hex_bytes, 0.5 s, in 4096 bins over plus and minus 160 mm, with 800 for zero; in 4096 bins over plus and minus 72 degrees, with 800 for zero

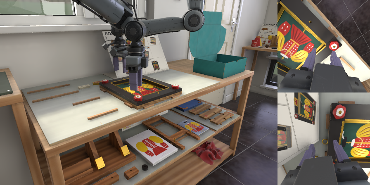R -101 244 982, 0 100 0, 77 0 -64, 58. L -12 239 695, 0 100 0, -32 0 -95, 46. Base. Camera 326, 0 36 93, 100 1 0

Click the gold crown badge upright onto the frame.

5C76548017FD7FC5514D0409BE47DD800803408830800800800
